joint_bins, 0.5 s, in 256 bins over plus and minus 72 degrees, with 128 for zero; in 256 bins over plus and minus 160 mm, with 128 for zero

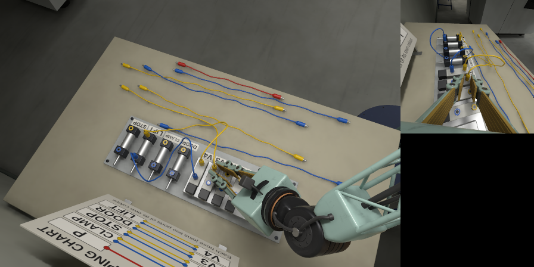R joints -57 56 90 -69 47 130, 728 646 80, 66 -23 -71, -32 -95 2, 21. Torso joints 145. Camera 647 814 839, 22 -31 -92, -90 -42 -8

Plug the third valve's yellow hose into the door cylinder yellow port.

128 120 130 136 126 115 30 128
